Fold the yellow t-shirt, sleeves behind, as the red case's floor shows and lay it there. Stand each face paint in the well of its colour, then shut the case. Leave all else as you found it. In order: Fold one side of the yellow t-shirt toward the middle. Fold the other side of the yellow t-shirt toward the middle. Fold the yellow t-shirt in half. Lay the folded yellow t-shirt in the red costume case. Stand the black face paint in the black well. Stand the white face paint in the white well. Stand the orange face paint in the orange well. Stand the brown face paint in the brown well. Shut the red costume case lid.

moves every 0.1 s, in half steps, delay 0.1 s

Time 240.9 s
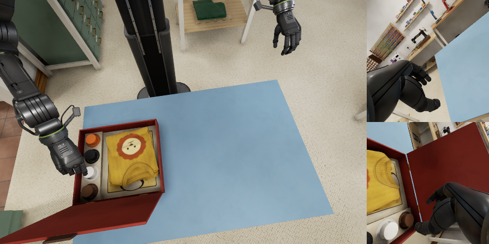C567 R415638277479595477564496424029t513510604i513568605m505536562r492534556l482533550e361588361 L583632381508597476470526592040t512487604i518434605m503434605r490434602l477432592e574530446

R546410487504530482500
R547406481504532480500
R546404477504532480500
R541404472504530480500
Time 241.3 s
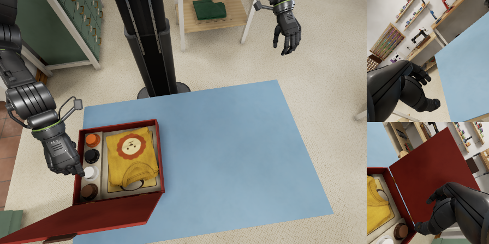C567 R424623274486598483549492413029t513510604i513568605m505536562r492534556l482533550e366589358 L583632380508597476470526592040t512487604i518434605m503434605r490434602l477432592e574530446

R535406470504530480500
R529410469503526484500
R525412466503524486500e538470453
R521418466502520490500e527454448
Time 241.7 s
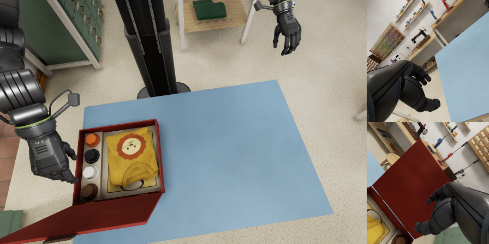C567 R430607269494599487532489406029t513510604i513568605m505536562r492534556l482533550e374587351 L583632380508597476470526592040t512487604i518434605m503434605r490434602l477432592e574530446

R519422465502520490500e517440446
R515430466502518490500e510436451
R511434466502516490500e509438457
R508442469502514492500e510442463
